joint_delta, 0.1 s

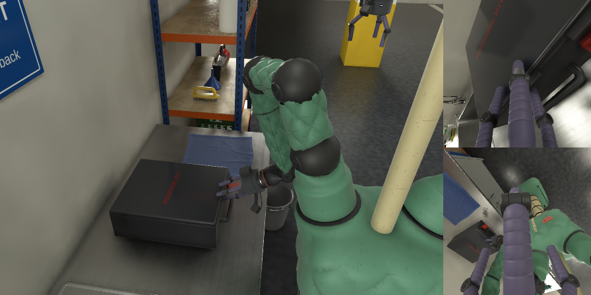R joints -33 25 6 69 -17 93 34, 495 4 597, 0 0 -100, 0 -100 0, 102. L joints 30 1 84 97 -121 81 152, 221 435 128, 0 87 -50, 87 -25 -43, 45. Torso joints 459. Camera -661 302 927, 82 13 -56, 16 -99 0

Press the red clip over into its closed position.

R500500500500500500500500 L500500500500500499500500
